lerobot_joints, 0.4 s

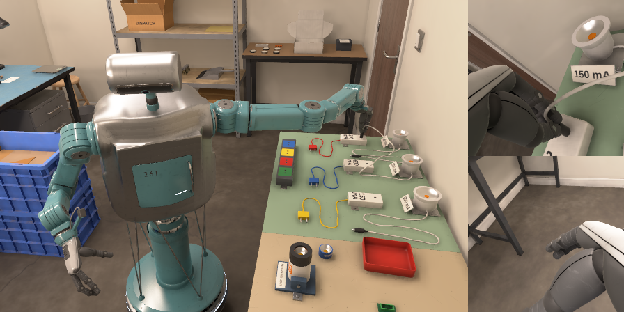R joints -23 19 21 144 47 -66 50, 357 -241 747, 15 72 -68, 87 -43 -26, 96, tips 15 -12 123, 21 106 124, 4 106 125. L joints 91 70 95 51 -78 -56 -7, 39 889 866, 0 0 -100, 41 -91 0, 0, tips 15 -39 124, 24 -50 126, 6 -54 126. Torso joints 175. Base. Camera 1236 -106 1591, -82 27 -50, 33 94 -3
{"right_j1.pos": -23.5, "right_j2.pos": 19.2, "right_j3.pos": 21.1, "right_j4.pos": 143.6, "right_j5.pos": 46.8, "right_j6.pos": -65.7, "right_j7.pos": 50.2, "right_grip.pos": 100, "right_thumb_x.pos": 15.0, "right_thumb_y.pos": -12.0, "right_thumb_z.pos": 123.1, "right_index_x.pos": 21.2, "right_index_y.pos": 105.6, "right_index_z.pos": 124.3, "right_middle_x.pos": 4.0, "right_middle_y.pos": 106.3, "right_middle_z.pos": 125.3, "left_j1.pos": 91.4, "left_j2.pos": 69.8, "left_j3.pos": 95.0, "left_j4.pos": 50.5, "left_j5.pos": -77.5, "left_j6.pos": -56.1, "left_j7.pos": -7.1, "left_grip.pos": 0, "left_thumb_x.pos": 14.8, "left_thumb_y.pos": -38.8, "left_thumb_z.pos": 124.3, "left_index_x.pos": 23.8, "left_index_y.pos": -50.3, "left_index_z.pos": 125.7, "left_middle_x.pos": 6.1, "left_middle_y.pos": -53.9, "left_middle_z.pos": 125.9, "t1.pos": 175.2, "forward.pos": 0.0, "left.pos": 0.0, "turn_left.pos": 0.0}

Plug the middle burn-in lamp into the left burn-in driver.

{"right_j1.pos": -23.5, "right_j2.pos": 19.1, "right_j3.pos": 21.1, "right_j4.pos": 143.6, "right_j5.pos": 46.8, "right_j6.pos": -65.7, "right_j7.pos": 50.2, "right_grip.pos": 100, "right_thumb_x.pos": 15.0, "right_thumb_y.pos": -12.0, "right_thumb_z.pos": 123.1, "right_index_x.pos": 21.2, "right_index_y.pos": 105.6, "right_index_z.pos": 124.3, "right_middle_x.pos": 4.0, "right_middle_y.pos": 106.3, "right_middle_z.pos": 125.3, "left_j1.pos": 91.4, "left_j2.pos": 69.9, "left_j3.pos": 94.7, "left_j4.pos": 50.3, "left_j5.pos": -77.4, "left_j6.pos": -56.2, "left_j7.pos": -7.0, "left_grip.pos": 22, "left_thumb_x.pos": 14.9, "left_thumb_y.pos": -23.8, "left_thumb_z.pos": 124.2, "left_index_x.pos": 26.0, "left_index_y.pos": -69.1, "left_index_z.pos": 126.3, "left_middle_x.pos": 6.2, "left_middle_y.pos": -70.8, "left_middle_z.pos": 125.8, "t1.pos": 175.4, "forward.pos": 0.0, "left.pos": 0.0, "turn_left.pos": 0.0}
